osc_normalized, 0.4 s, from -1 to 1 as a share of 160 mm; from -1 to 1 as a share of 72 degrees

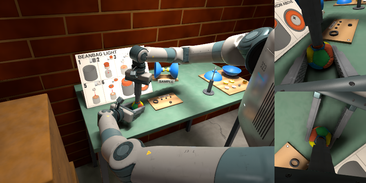R 514 -345 65, 0 0 -100, 97 -25 0, 0. L 511 -348 20, -40 -87 -31, -91 42 0, 56. Base. Camera 376 406 616, 16 -82 -55, -98 -20 2

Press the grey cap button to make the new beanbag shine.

[0.004, 0.004, 0.030, 0.000, 0.000, 0.000, 1.00, 0.000, 0.000, 0.000, 0.000, 0.000, 0.000, 0.14, 0.000, 0.000, 0.000]
